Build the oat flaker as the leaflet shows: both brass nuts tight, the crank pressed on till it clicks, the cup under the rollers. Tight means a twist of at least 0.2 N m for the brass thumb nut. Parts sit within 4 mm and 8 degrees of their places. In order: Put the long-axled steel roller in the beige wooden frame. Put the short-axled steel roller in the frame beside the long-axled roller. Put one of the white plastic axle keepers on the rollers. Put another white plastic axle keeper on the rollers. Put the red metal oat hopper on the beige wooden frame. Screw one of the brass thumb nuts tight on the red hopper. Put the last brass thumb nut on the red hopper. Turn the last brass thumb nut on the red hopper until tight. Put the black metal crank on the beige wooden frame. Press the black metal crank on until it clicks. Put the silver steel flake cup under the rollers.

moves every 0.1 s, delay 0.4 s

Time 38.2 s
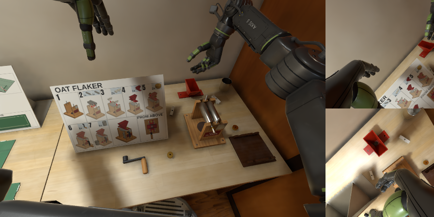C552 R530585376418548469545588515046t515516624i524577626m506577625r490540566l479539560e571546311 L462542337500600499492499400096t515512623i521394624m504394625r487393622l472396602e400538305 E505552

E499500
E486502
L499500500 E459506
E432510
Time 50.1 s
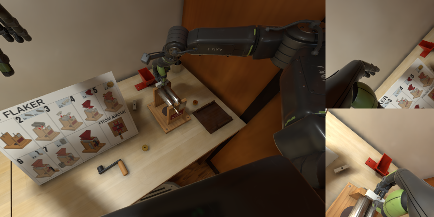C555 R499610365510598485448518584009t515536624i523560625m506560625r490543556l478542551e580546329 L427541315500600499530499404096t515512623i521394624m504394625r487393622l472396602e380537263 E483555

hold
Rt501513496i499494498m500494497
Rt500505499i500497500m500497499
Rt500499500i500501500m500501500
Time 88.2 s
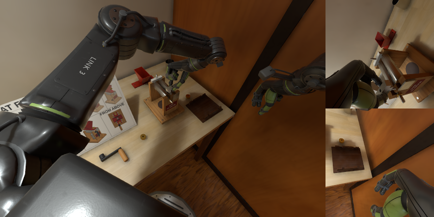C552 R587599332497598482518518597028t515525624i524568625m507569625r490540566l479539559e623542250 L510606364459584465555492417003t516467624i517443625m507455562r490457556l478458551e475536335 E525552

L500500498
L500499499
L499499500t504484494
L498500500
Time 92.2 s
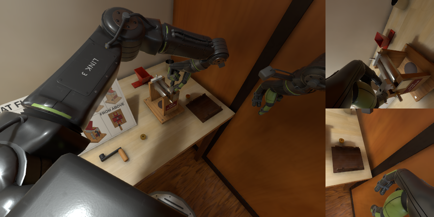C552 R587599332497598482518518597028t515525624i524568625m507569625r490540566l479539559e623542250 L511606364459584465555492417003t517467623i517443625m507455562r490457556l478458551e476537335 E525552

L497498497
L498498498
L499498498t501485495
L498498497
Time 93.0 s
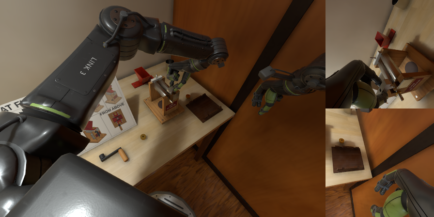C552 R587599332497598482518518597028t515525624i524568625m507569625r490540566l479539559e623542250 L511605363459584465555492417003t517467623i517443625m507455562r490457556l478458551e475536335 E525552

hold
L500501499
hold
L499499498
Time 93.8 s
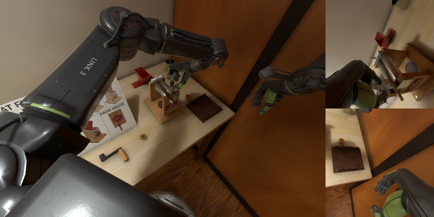C552 R587599332497598482518518597028t515525624i524568625m507569625r490540566l479539559e623542250 L511606363459584465555492417003t517466623i517443625m507455562r490457556l478458551e475537335 E525552

hold
L499501499
hold
L499502498
hold
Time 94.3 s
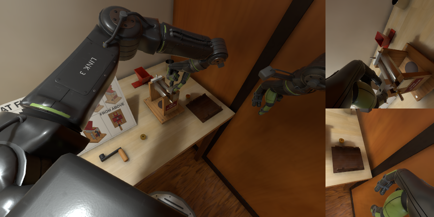C552 R587599332497598482518518597028t515525624i524568625m507569625r490540566l479539559e623542250 L511606363459584465555492417003t517466623i517443625m507455562r490457556l478458551e475537335 E525552

L498501499
hold
hold
L499500498
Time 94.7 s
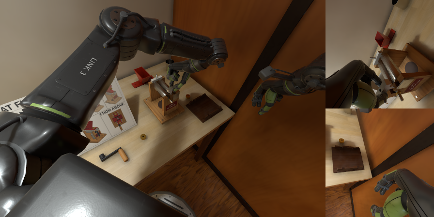C552 R587599332497598482518518597028t515525624i524568625m507569625r490540566l479539559e623542250 L511606363459584465555492417003t516466623i517443625m507455562r490457556l478458551e475537335 E525552

L497499498
L496498498
L499499499
L501500499
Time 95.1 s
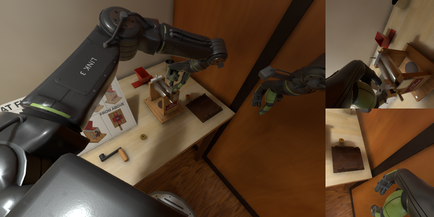C552 R587599332497598482518518597028t515525624i524568625m507569625r490540566l479539559e623542250 L510606363459584465555492417003t516466623i517443625m507455562r490457556l478458551e475537335 E525552

L500501499
hold
L499501499
hold
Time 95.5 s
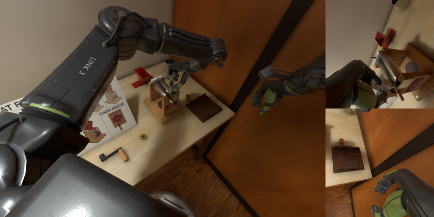C552 R587599332497598482518518597028t515525624i524568625m507569625r490540566l479539559e623542250 L510606363459584465555492417003t516466623i517443625m507455562r490457556l478458551e475537335 E525552

L497500499
L497499499
L497499500
L497498501
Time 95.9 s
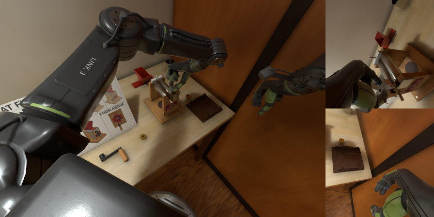C552 R587599332497598482518518597028t515525624i524568625m507569625r490540566l479539559e623542250 L510606363459584465555492417003t516466623i517443625m507455562r490457556l478458551e475537335 E525552

L497498501
L497499500
L498501499
hold
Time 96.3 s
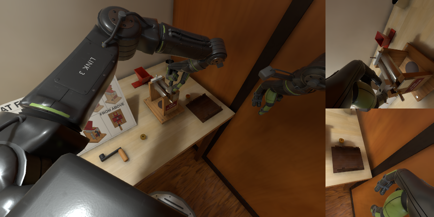C552 R587599332497598482518518597028t515525624i524568625m507569625r490540566l479539559e623542250 L510606363459584465555492417003t516466623i517443625m507455562r490457556l478458551e474537335 E525552

hold
L499499499
L499494499
L499490499
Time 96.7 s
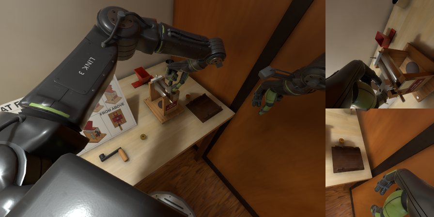C552 R587599332497598482518518597028t515525624i524568625m507569625r490540566l479539559e623542250 L509606364459584465555492417003t516466623i517443625m507455562r490457556l478458551e474537335 E525552

L498492499
L498496499
hold
hold
L499500499502501501500
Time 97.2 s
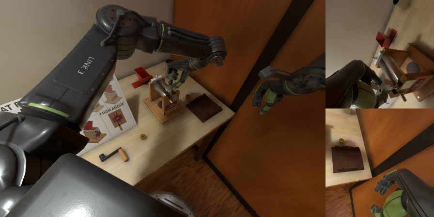C552 R587599332497598482518518597028t515525624i524568625m507569625r490540566l479539559e623542250 L509604364459584465555492417003t516466623i517443625m507455562r490457556l478458551e473536335 E525552

L499501499503501502500
L500501499504501503500
L499501499503501502500
L499500498502500501500
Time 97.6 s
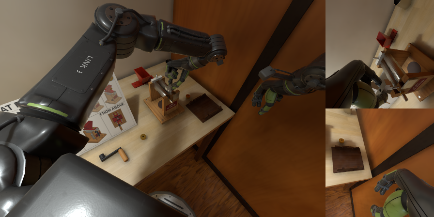C552 R587599332497598482518518597028t515525624i524568625m507569625r490540566l479539559e623542250 L509603364459584465555492417003t516466623i517443625m507455562r490457556l478458551e473536335 E525552

hold
hold
hold
L499500499
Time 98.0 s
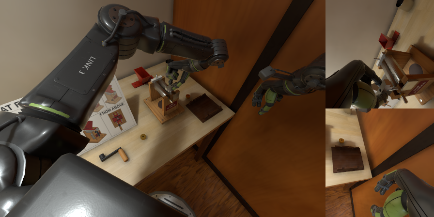C552 R587599332497598482518518597028t515525624i524568625m507569625r490540566l479539559e623542250 L509604364456584470554498416003t516466623i517443625m507455562r490457556l478458551e475536335 E525552

L499503499
L498505499
L498505499499500500500
L498504499
L499504499
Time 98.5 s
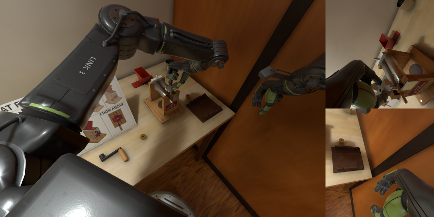C552 R587599332497598482518518597028t515525624i524568625m507569625r490540566l479539559e623542250 L509605364456584470554498416003t516466623i517443625m507455562r490457556l478458551e475536335 E525552

L499505499
L499505499
L499505499
L499505499
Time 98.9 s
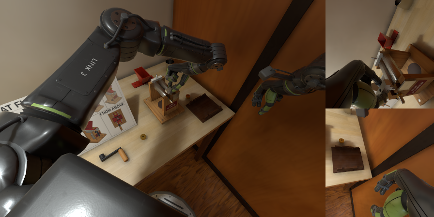C552 R587599332497598482518518597028t515525624i524568625m507569625r490540566l479539559e623542250 L509607363456584469554497416003t516466623i517443625m507455562r490457556l478458551e475538335 E525552

L499504499
L499504499
L499504499
L498505499
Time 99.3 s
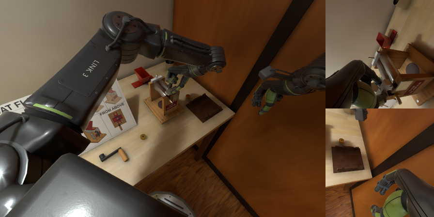C552 R587599332497598482518518597028t515525624i524568625m507569625r490540566l479539559e623542250 L509610363456584469554497416003t516466623i517443625m507455562r490457556l478458551e476540335 E525552

L498505499
L499505500
L499504499
L499504499
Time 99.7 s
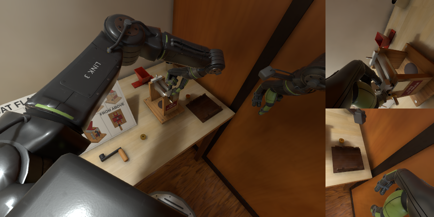C552 R587599332497598482518518597028t515525624i524568625m507569625r490540566l479539559e623542250 L509612363456584469554497416003t516466623i517443625m507455562r490457556l478458551e476541335 E525552

L499503499
L499502499
L499499499
hold
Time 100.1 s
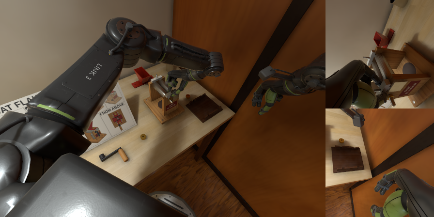C552 R587599332497598482518518597028t515525624i524568625m507569625r490540566l479539559e623542250 L509615364456584469554498416003t516466623i517443625m507455562r490457556l478458551e476542335 E525552

hold
hold
hold
hold
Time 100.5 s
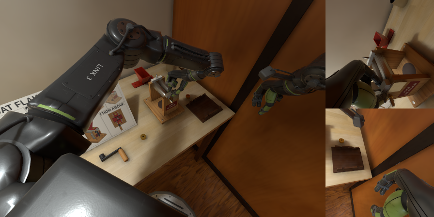C552 R587599332497598482518518597028t515525624i524568625m507569625r490540566l479539559e623542250 L509615364456584469554498416003t516466623i517443625m507455562r490457556l478458551e476543335 E525552

Lt501492498i501509497
Lt500499500i500501500
Lt500502500i500498500
Lt500504500i500496500
Lt500508500i499490500m500500502r500501502l500501501
Lt500508500i499489499m500501505r500502503
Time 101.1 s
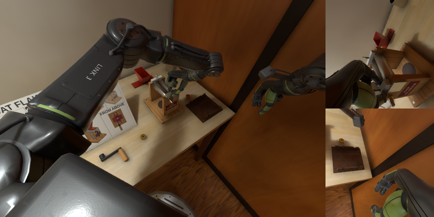C552 R587599332497598482518518597028t515525624i524568625m507569625r490540566l479539559e623542250 L509615364456584469554498416003t516467624i517443625m507455562r490457556l478458551e476543335 E525552

L498499499t499504500i498489499m500501506r500502507l501502505
Li498495500m500500506r500500505l501501504
Lt499499501i499500501m499500506r500501503
Li500503501m499500505r500500502l501501503
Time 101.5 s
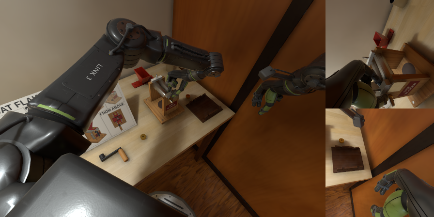C552 R587599332497598482518518597028t515525624i524568625m507569625r490540566l479539559e623542250 L509615364456584469554497416012t516473624i517436626m507455563r490457557l478459552e476543335 E525552

Lm500500502r500500502
Li500503500m500500502r500500502
Lm500500502r500500502l500500502
Lm500500503
